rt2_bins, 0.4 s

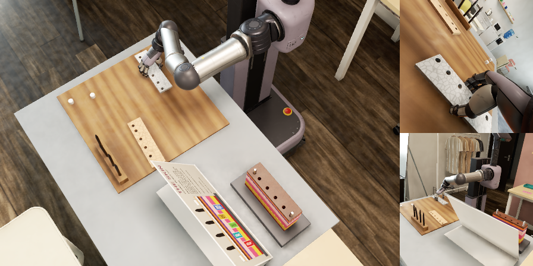R -187 -450 20, 0 0 -100, -2 -100 0, 49, tips 14 7 105, 17 69 105, 3 69 105, -11 69 102. Base. Camera 801 -876 1576, -38 24 -90, 58 82 -2

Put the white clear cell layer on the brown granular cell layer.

0 141 123 165 128 128 128 146 127 124 130 129 131 129 128 130 128 127 129 129 128 128 128
